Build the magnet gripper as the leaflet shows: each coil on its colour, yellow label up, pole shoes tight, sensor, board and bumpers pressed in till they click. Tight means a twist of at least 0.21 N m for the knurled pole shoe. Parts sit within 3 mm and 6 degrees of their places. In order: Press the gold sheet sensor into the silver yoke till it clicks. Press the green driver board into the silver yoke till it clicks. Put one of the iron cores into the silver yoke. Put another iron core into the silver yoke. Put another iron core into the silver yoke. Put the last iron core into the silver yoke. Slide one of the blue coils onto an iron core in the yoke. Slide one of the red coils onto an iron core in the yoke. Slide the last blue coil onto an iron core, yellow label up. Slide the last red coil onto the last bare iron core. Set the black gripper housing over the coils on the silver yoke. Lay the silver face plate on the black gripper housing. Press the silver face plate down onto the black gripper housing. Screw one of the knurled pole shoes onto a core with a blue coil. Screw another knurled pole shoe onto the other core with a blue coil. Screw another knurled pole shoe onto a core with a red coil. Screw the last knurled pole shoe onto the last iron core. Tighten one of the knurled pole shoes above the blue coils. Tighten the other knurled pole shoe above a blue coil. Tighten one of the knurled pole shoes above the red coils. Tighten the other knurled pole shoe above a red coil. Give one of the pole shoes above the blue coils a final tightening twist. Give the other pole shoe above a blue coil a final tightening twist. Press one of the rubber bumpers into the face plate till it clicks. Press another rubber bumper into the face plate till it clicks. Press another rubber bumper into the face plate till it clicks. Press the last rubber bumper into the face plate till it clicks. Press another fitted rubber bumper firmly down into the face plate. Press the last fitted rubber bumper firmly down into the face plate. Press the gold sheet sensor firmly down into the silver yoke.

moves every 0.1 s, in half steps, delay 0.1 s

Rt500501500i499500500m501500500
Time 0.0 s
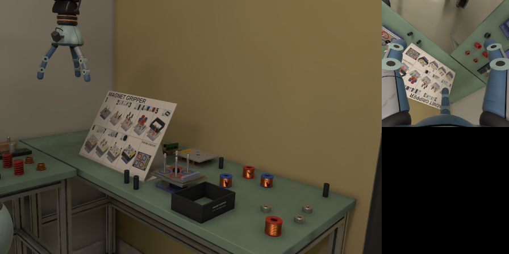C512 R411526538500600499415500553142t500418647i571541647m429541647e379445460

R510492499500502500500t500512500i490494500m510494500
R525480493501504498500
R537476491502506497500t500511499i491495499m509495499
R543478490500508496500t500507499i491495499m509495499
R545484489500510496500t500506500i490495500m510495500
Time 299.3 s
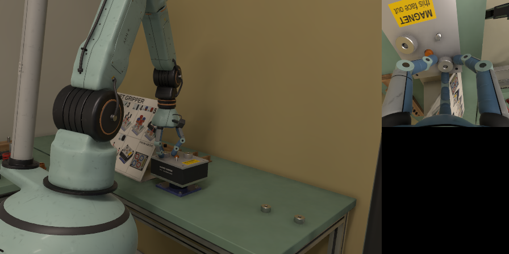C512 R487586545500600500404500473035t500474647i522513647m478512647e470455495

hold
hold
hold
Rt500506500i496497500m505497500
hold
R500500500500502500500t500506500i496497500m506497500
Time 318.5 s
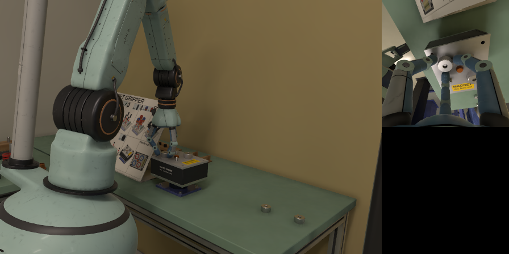C512 R487586545500600500599500513034t500475647i522512646m478513647e470454495

hold
R500500500500500500500
Rt500505500i496498500m505497500
hold
R500500500500502500500t500505500i496498500m505497500
Rt500501500i496498500m505497500
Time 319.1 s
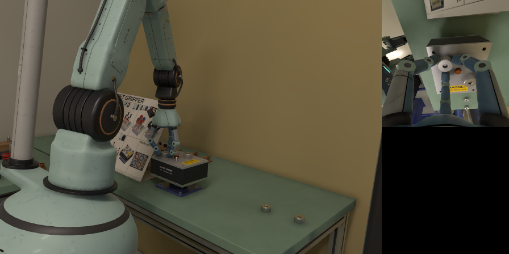C512 R487586545500600500598500522027t500478647i519511647m482511647e470454495

R500500500500504500500t500502499i499499500m502498499
R500500500500506500500t500508497i492495496m509494495
R500502500500510500500t500514494i485492492m515491491
R500502500500526500500t500517492i481489489m519489488
R500500500500542500500
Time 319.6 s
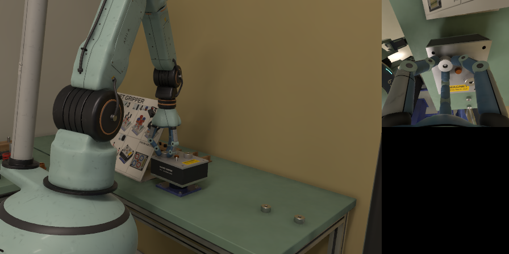C512 R487586545500600500599500514023t500480647i518510646m484510646e470454495

R500500500500548500500t500515493i482490490m518489489
R500500500500550500500m518489490
R500500500502550501500
R502498501502550501500
R500498500500550500500
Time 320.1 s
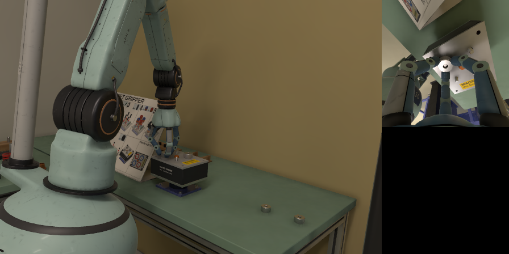C512 R487586545500600501595500468023t500480646i517510646m484510646e470454495

R500500500500548500500
R502500501500548500500
R502500501500550500500
R500500500500550500500
R502500501500548500500
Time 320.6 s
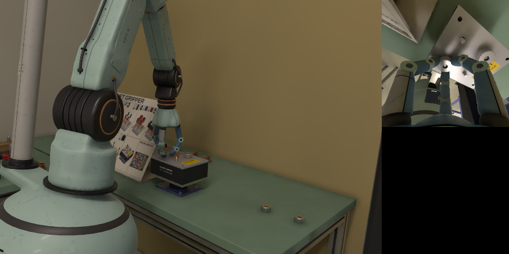C512 R487586545500600500573500431023t500480646i517510646m484509646e470454495

R502500501502550501500
R502500501502550501500
R500500500500550500500
R502500501500546500500
R502500501500528500500
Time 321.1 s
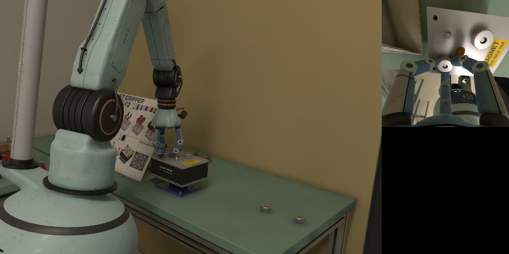C512 R487586545500600500529500404023t500480646i517510646m484510646e470454495

hold
hold
R502496501500500500500
R502492501
R500490500i484489490
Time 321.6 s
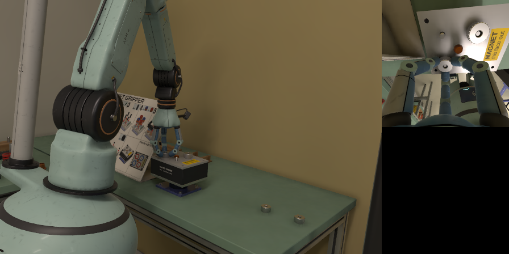C512 R487586545500600500521500402023t500480646i517510646m483509646e470454495

R501486498
R501482498
R502480501
R502480501
R500482500
